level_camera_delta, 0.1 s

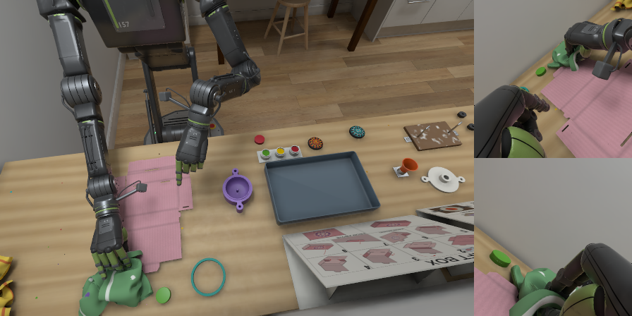R -303 713 90, 20 76 -62, 24 -66 -72, 1, tips 16 33 123, 21 49 125, 5 48 126, -12 47 122, -28 88 110. L -154 628 346, -20 98 -8, 17 11 98, 70, tips 16 10 124, 15 -104 124, 6 -44 74, -10 -40 66, -21 -39 60. Base. Camera 749, 0 86 51, 100 0 0

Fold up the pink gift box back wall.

R500500500500500500499t503533484i498478488m501489493r500501500l500501500 L488509502498514492501t500501500i500499500m500500500r500500500l500500500 B500500500
